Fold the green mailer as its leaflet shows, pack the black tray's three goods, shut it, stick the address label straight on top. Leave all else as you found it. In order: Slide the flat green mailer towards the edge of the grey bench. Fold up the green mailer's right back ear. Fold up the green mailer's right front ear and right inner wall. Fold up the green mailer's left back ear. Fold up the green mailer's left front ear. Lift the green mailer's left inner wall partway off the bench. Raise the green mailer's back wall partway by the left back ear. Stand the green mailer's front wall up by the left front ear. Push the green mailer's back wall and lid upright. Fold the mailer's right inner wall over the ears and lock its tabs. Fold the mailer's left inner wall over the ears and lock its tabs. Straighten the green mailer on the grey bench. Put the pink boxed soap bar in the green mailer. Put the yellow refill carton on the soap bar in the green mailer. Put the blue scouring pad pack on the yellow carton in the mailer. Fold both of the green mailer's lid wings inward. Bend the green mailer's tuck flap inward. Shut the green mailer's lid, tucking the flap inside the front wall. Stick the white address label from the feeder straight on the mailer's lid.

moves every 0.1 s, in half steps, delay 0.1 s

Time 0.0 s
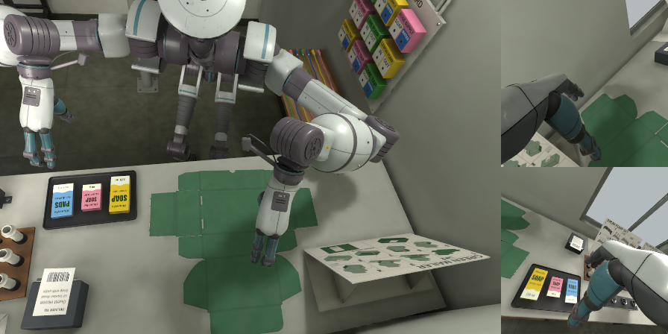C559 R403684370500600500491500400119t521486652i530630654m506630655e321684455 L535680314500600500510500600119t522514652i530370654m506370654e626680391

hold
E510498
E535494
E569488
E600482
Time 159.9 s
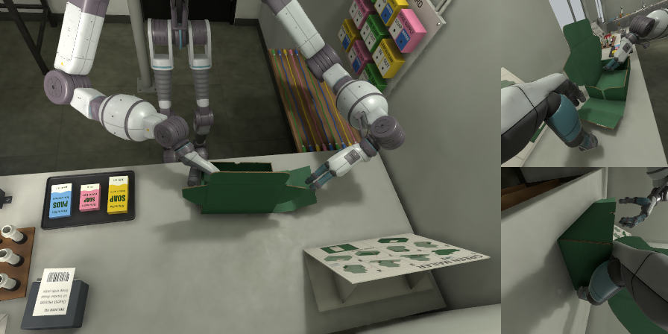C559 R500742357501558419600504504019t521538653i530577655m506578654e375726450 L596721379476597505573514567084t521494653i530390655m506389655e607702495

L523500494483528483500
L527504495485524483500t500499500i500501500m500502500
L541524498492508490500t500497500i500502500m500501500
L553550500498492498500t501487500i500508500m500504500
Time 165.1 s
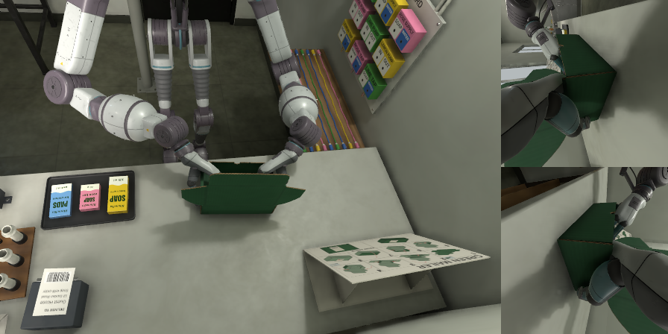C559 R500742357501559419600504504019t521538653i530577655m506578654e375726450 L558739363513556418599496513009t522453650i530422653m506424653e578733515

L500516498t503489497i500508498
Lt503488496i500509498m500505499
Lt504486495m500506498
Lt504485495i500510497m500506498
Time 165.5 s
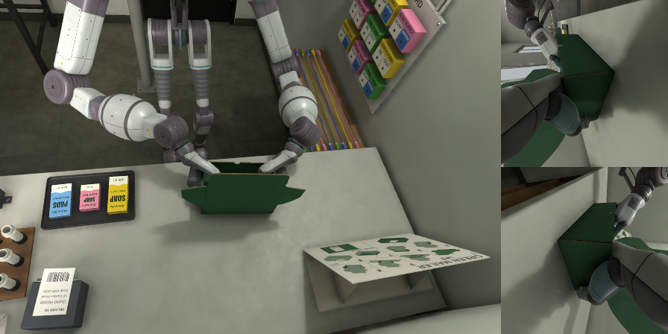C559 R500742357501558419600504504019t521538653i530577655m506578654e375726450 L558740363513556418599496513006t520451650i529425653m506425653e578733515

Lt504484495i500510497m500507498
Lt505483494i500510497
Lt505482493i500511496m500508497
Lt505480493i500512496
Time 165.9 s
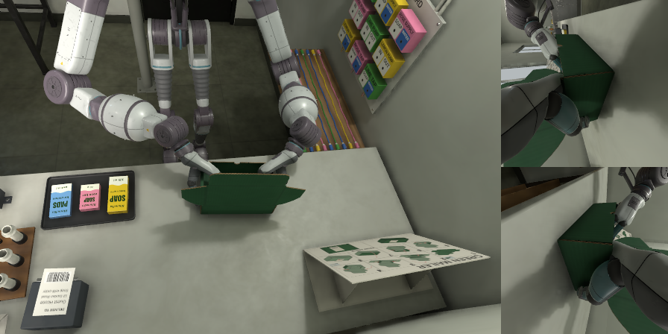C559 R500743357501559419600504504019t521538653i530577655m506578654e375726450 L558740363513556418599496513005t520451650i529426653m506426653e578733515

hold
Lt506479492i500513496m501509497
Lt506478491
Rt501501500 Li500514495m501510496
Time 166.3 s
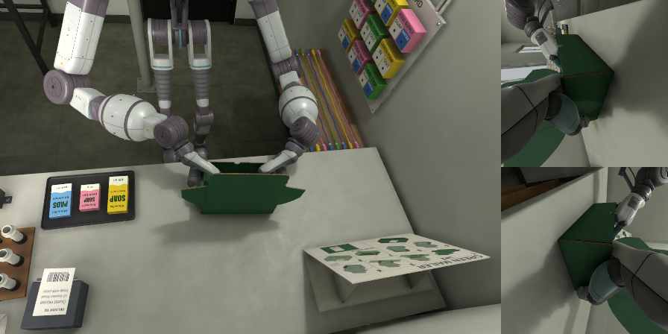C559 R500743357501559419600504504019t521538653i530577655m506578654e375726450 L558740363513556418599496513004t520450651i529426653m505426653e578733515

Lt507477490
hold
Lt507475489i500515494m501511495
hold
Lt507474488i500516494
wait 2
L496522497t507477490i499514495
L496530497t506481492i499511496m500509496
Rt500502499 L498538498t504484494m500507497e485510503
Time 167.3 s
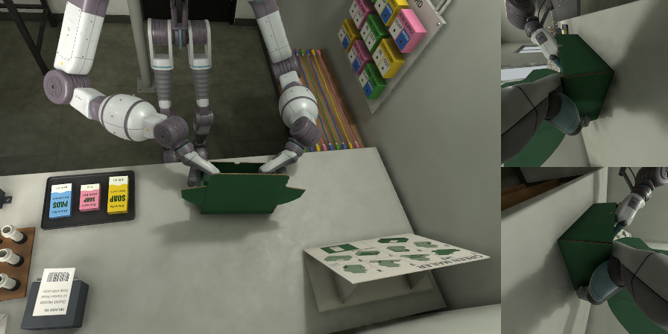C559 R500742357501558419600504504019t522538653i530577655m506578654e375726450 L558740363513556418599496513003t520450650i530427653m506426653e578733515

L498546498t504486495i500509497m500506498
L499550496t505488496i501508497
L499554496t506488497i501507498m500505499
Rt499501500 L501556494t506488496i500506498
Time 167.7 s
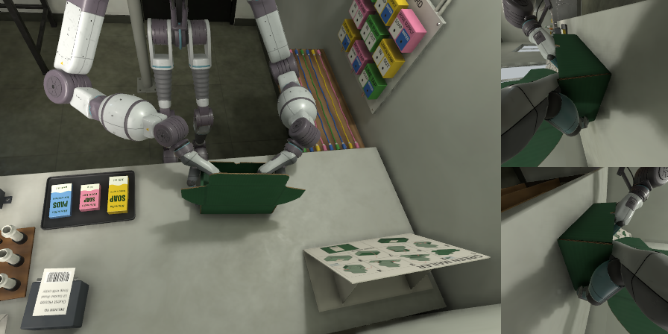C559 R500742358501558419600504504018t522539653i530577655m506578654e375726450 L558742363513558419599496513004t517452651i529428653m506427653e577734515

L501556494t506488497m500504499
L501556492t506487496i500506498m500505498
L503556493
L504554491
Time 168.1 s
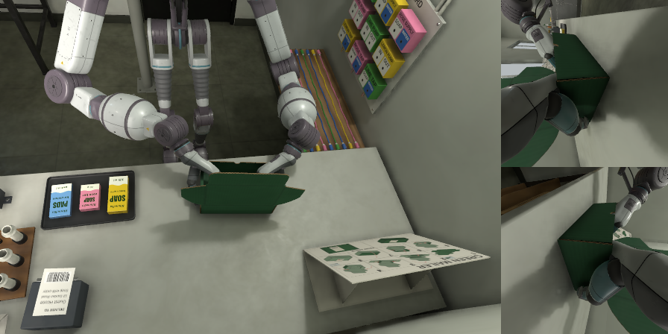C559 R499742358500558419600504503018t521539653i530577655m506578654e375726450 L558745364514563423599496514005t517453651i529428653m505427654e577733513

Lt505491498i500504499m501504499
L504550491t502497500i500501500m500501500
L504548491t500501500i500499500m500499500
Rt500500501 L504546491
L504542491t500499499i501500500m500501499
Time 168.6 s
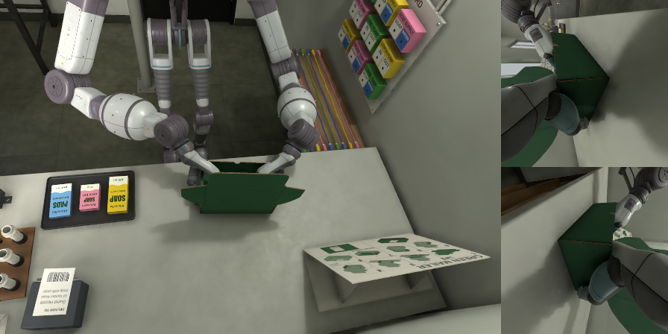C559 R499742358500559419600504503018t521539653i530577655m506578654e375726450 L558745364515563424599495514006t516454652i529428653m505426654e578733513

L504534491t500499500m500501500
L504522491t500501500i501498501m500499500
Rt500500499 L504508491t500502500i500497501m500498500
L504496491i500497500
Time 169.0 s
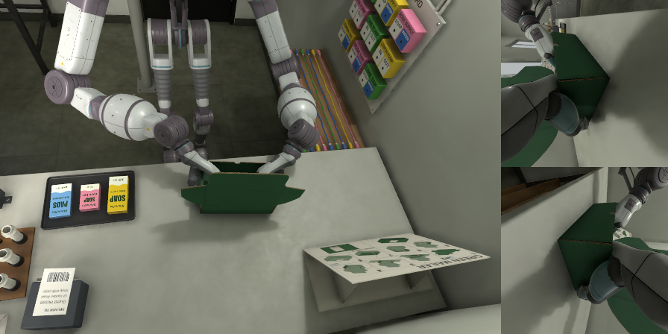C559 R500742358500558419600504503019t521538654i530577655m506578654e375726450 L558745364515563424599495515008t516455652i529427653m505426654e578733513

Rt501501499 L501496492
hold
Lt501502500
Lt503504501i500499501m500499500
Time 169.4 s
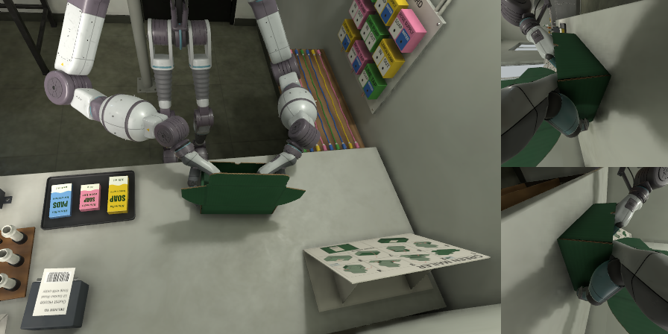C559 R500742357501558419600504504019t522538653i530577655m506578654e375726450 L558743363514558420599495514012t516456651i529424653m505424654e577734514

R500510500t500501500i500499500m500499500 L502506498t505502502i500496502m501500501
R494502499496502499500t499500500i500495500m500495500 L501500496t504499502i500500502m501504501
R490490498496506499500 L501492494498504500500t502497501i500503501e499498494
R492482499i500495500m500495500 L501484496498506500500t501495500i500506500m500505500e501496492
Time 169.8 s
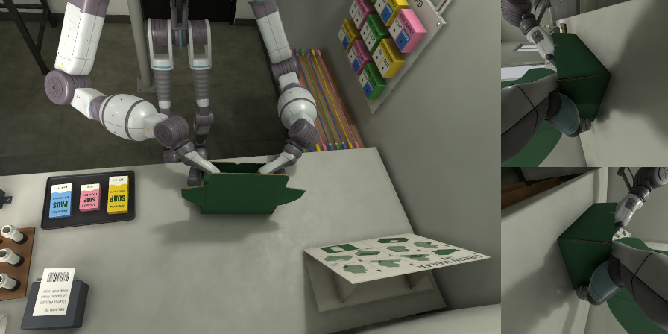C559 R499742357500557418600504502018t522538653i530576655m506576654e375727451 L558742362514557419599496514016t520459653i529421655m506424655e577734515

R494478499498502500500i500495500m500495500 L498482498t501494500i500507500m500500499
R496488501t500501500i500499500m500499500 L498490500t500495500i500506500
Rt501506499i500497499m500499499 Lt500498499i500503499m500503499
R500504500t501511497i500494497m500498498 L502504502t501493497i500507497m500506498
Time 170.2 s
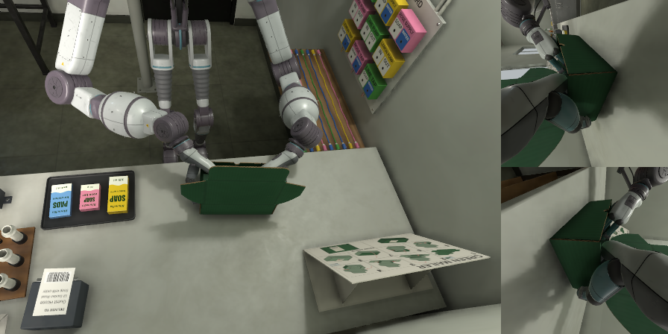C559 R498737357497556417600504500013t521538653i530572655m506571655e375726451 L558738361512556418599496511007t521454654i529426656m506426655e578733513

R502504498500498500500t502516495i500490496m500496497 L501506506500496500500t501487495i500510496m500508498
R502504498500492500500t501512496m500496498 L501504514500490500500t502485495i500511496
R503504496502486500500t501511497i500491497m500495499 L502504523500486500500i500511496
R503504494502484500500 L501502529500484500500t501485495
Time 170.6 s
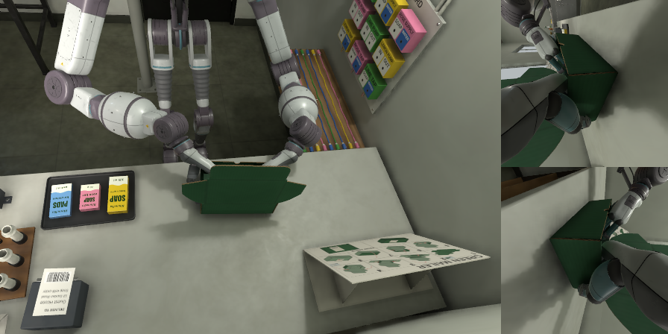C559 R499737356500556417600504502005t522545652i530570654m506571653e374725450 L558739363514556419599496514005t521453653i530428655m506428655e577734515

R503502494500484500500 L501502527500486500500
R500504498500488500500 L501504518500490500500
L500504508500494500500
hold
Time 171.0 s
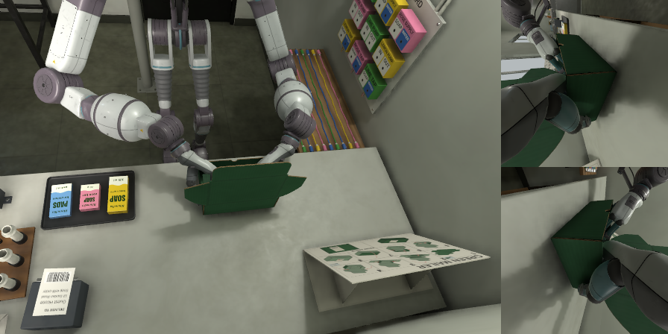C559 R500737356508556418599504513005t522545652i530570654m506571654e370720445 L558738368522556420597496524005t521453653i530428655m506428655e574736521

L502502500
hold
hold
Rt500505499i500495499m500497499 Lt501492498i500505499m500503499
R498502498t500499500i500499500m500499500 Lt501500500i500501500m500501500
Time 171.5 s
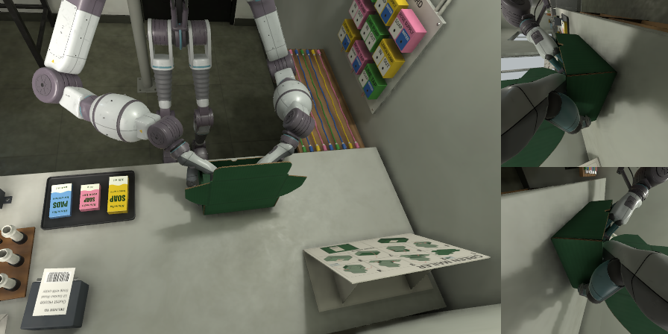C559 R500737356509556418599504513005t522545652i530570654m506571654e370720445 L558739368523556420597496525005t521453653i530428655m506428655e574736521

Ri500501500m500501500 Lt500501500i500499500m500499500
hold
Rt500499500i500501500m500501500 Lt500501499i500500499m500499499
Rm500501500 Lt500501500i500499500
R500502502t500495500i500505499m500505499 Lt500505500i500496500m500495500
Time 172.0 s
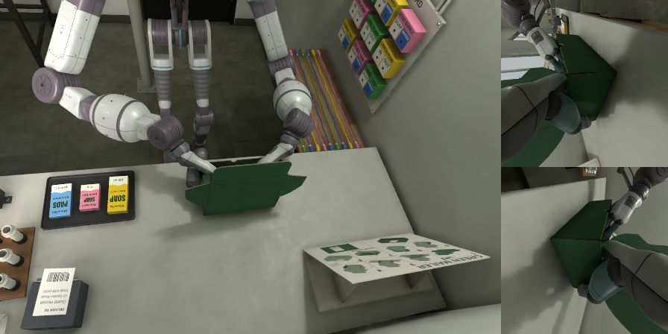C559 R500738355509556418599504513009t522544652i530573655m505573655e370720445 L558739368523556420597496525008t522455653i530426655m506426655e574736521

Rt500490501i500511499m500512499 Lt500509501i500491500m500491500
Rt500488501i499514499m500513499 Lt500512500i500488499m500488500
Rt500492501i499508501m500508501 Lt500510500i500492500m500493500
Rm500502501 Li500497500
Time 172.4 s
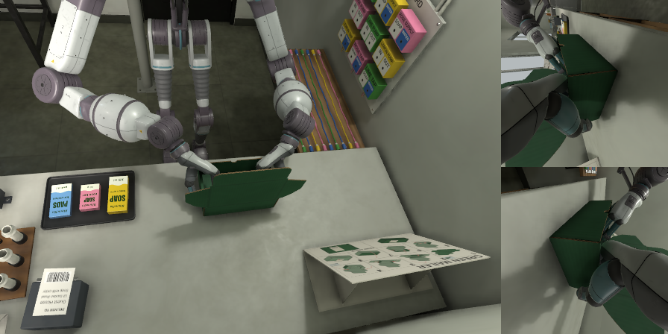C559 R500738355509556418599504513028t522535653i530583654m505583654e370720445 L559739368523556420597496525025t522463653i530417655m506417655e574736521

hold
R500502498 L500502498
R501500494 L501502494
R501484494506500501500t500498500i500502500m500502500 L501484496506500501500t500503500i500498500m500498500
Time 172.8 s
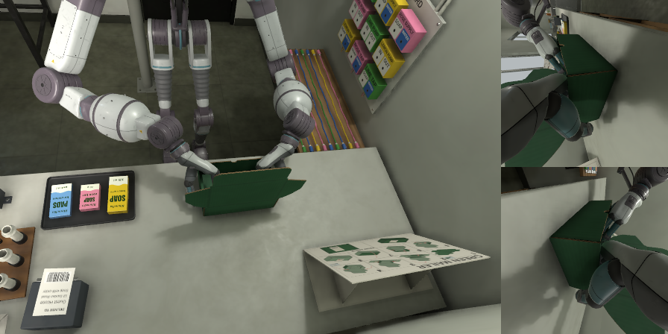C559 R500738355509556418599504513034t522531653i529586655m505586655e370720445 L559739368523556420597496525034t521469653i530414655m506414655e574736521

R500456500516500503500t500497500i500503500m500503500 L500454502516500503500
R499432504522500504500 L499432504522500504500t500503500m500498500e528476448
R499428506524500504500 L499428506524500504500e527474442
R485446505522506500500t500498500i500501500m500501500 L503444507524496511500t500495500i500504500m500504500
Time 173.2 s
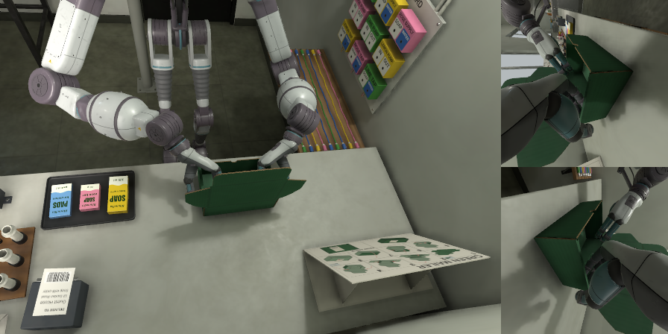C559 R500729355508563423599505514039t522529653i529588655m505588655e370715438 L558731368522563426597495524039t521471653i530412655m506412655e578733515

R461472501517516495500t500495500i500505500m500505500 L511464506523488517500i500505500m500506500
R443494499514524492500t500492500i500508500m500508500 L517482509525482521500t500495500i500505500
R439498499512526490500t500489500i500510500m500510500 L517486509524482523500t500499500i500501500m500501500
R439496499512526490500t500488500i500511500m500511500 L519486510524482525500t500496499i500503499m500502499
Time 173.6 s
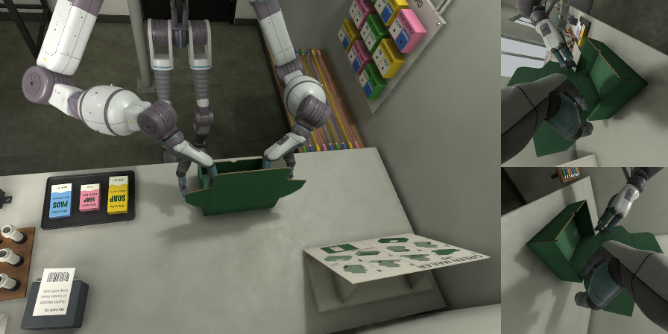C559 R492723356502573432600501504049t522524653i529593655m505593655e367712437 L560723370519577440595501531029t521467653i530417655m506417655e581730506

R439500499514526490500t500488500i500511500m500511500 L521488508524480525500t499500500i500502500m500502500
R441500499512526490500t500489500i500511500m500511500 L519488508522480523500t500501500i500501500m500501500
R440500497512526492500t500489500i500511500m501511500 L519490508523480521500t501495499i500503499m500502499
R439500499512526492500t500489500i500511500m501511500 L519488510524482523500t500500501i500501500m500501500e496494477
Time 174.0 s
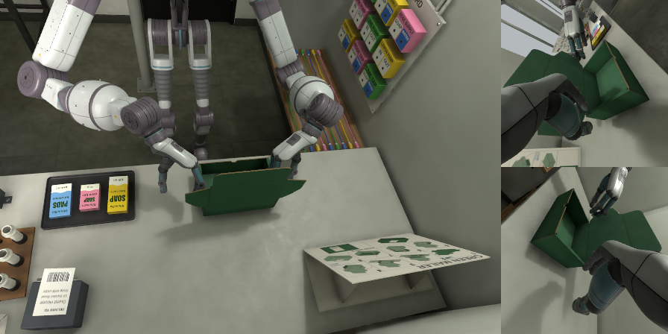C559 R479723356496579439599493484077t521510653i530607655m505607655e361714443 L564720373511589456588511546026t521466653i530419655m506419655e581728501

R439498499512526490500t500489500i500510500m500511500 L520488510524482523500t500499500
R438500496512526490500t500489500i500510500m500511500 L521490508524480523500t500494499i500504500m500502500
R440500497512526492500t500489499m500511499 L521490508522480523500t500498500i499500500m500501500
R439498499512526492500t500492499i500507499 L521490508522482523500t500501500i500499500m500499500
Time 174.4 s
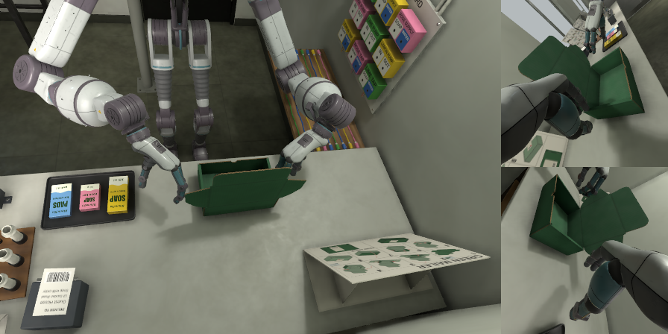C559 R465723356491585449593488465106t521495654i530621655m506621655e355714450 L568718376500596474578516560022t522463653i530421654m506420654e581727497

R439500499512526492500 L521492510524482523500
R438500496512526492500i500503499m500502500 L520490510524480523500m500499500
R438500496512526492500 L521490510523480521500
R437498498512526492500 L520492510523482521500
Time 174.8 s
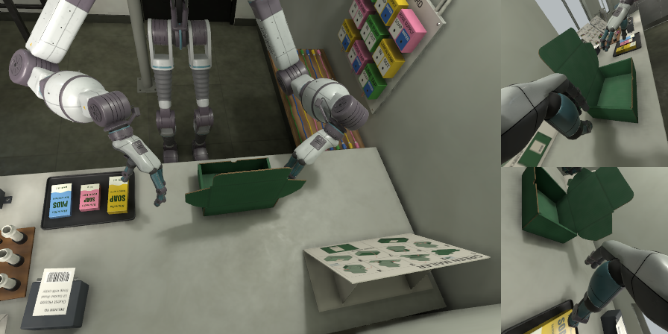C559 R452723356488590459583486447119t521488652i530628654m506628654e350714455 L572716379485598490566517573024t521464653i530420654m506420654e582725494

R439500499512526490500 L521492508522482523500
R440500497512526490500 L521492508524482523500e497496485
R438500496514526492500 L520492510524482523500
R438498496514526492500 L521492506520480522500
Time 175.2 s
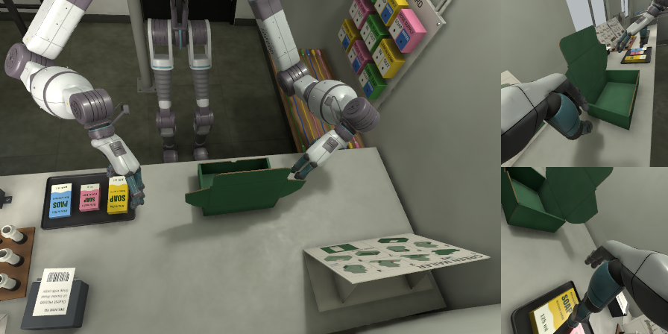C559 R438723356488595470570486430119t521487652i530628654m506629654e345714460 L576714381469595503552514584024t521464653i530420654m506420654e582724491

R437500498512526492500 L521494498514476521500
R437500498512526492500 L516492489510474522500
R437500498512526492500 L516492483506472523500
R438500496512526490500 L514492478504472523500
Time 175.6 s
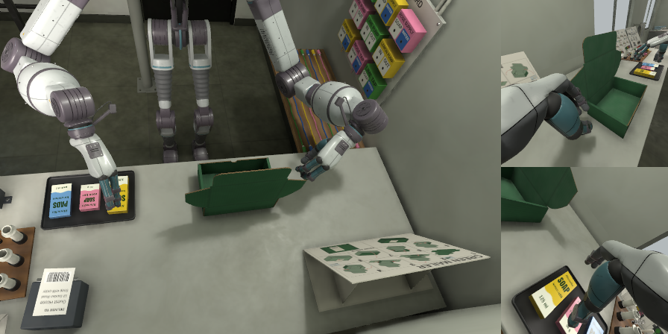C559 R424723356490598481555489417119t521487652i530628654m506629654e340713464 L579712381452588508534511593024t521464653i530420654m506420654e581724490

R435502498512526490500 L514492478502472523500
R435500498512526492500 L514492478502470523500
R437500498514526492500 L512494480502470523500
R436502496512524492500 L512494478502470521500e464518495
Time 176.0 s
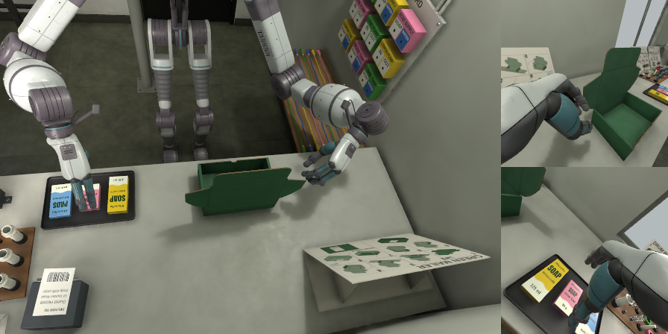C559 R411723356495600491537494407119t521487652i530628654m506629654e337712469 L582710376437577497511513599024t521464653i530420654m506420654e576727489

R434506492509522494500 L512492478502470521500
R434516485507516495500 L512492478502470523500
R433530475 L512492480502470523500
R448528476 L512494480502470523500
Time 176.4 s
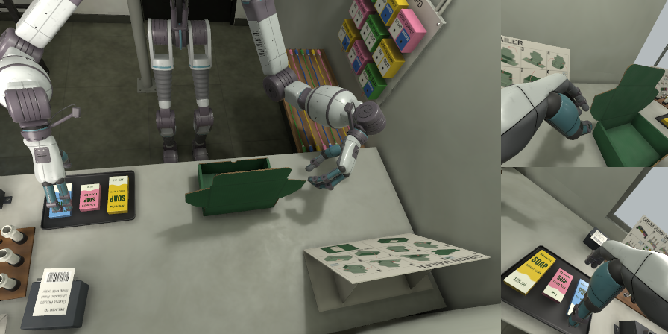C559 R397725355500600499521499402119t521487652i530628654m506629654e334710472 L584707371426566483487510599024t521464653i530420654m506420654e569730488

R474516489 L510494478502470523500
L510494478502470523500
L510492480502472523500
L509494485503478517500
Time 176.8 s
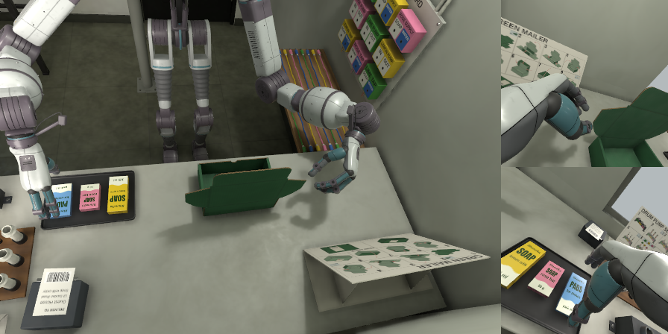C559 R390729352500600500521500402119t521487652i530628654m506629654e332709473 L586705365421553467464504593024t521464653i530420654m506420654e561733487

L503498493500488508500
hold
hold
hold
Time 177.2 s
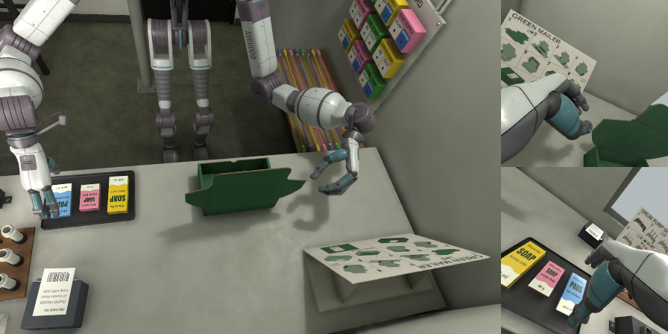C559 R390729352500600500521500402119t521487652i530628654m506629654e332709473 L587704363421546460455500589024t521464653i530420654m506420654e557735487

hold
hold
R500498500 L498498502
hold
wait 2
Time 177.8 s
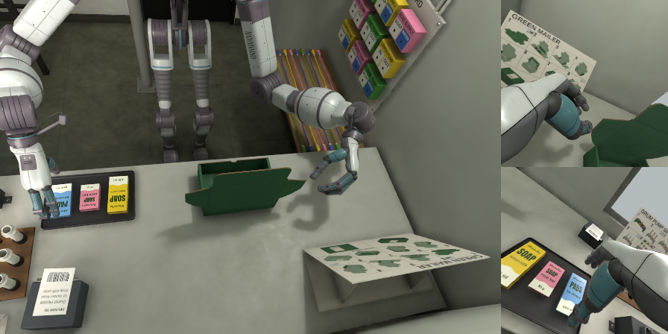C559 R390728352500600499521499402119t521487652i530628654m506629654e332709473 L587704363421547460455500589024t521464653i530420654m506420654e557735487

R535500509502502500500t500506501i500496501m500498500e520516492
R568502515t500509501i500493501m500495500
R586506518500504500500t500508501m500495500
R580508517i500496500m500495500
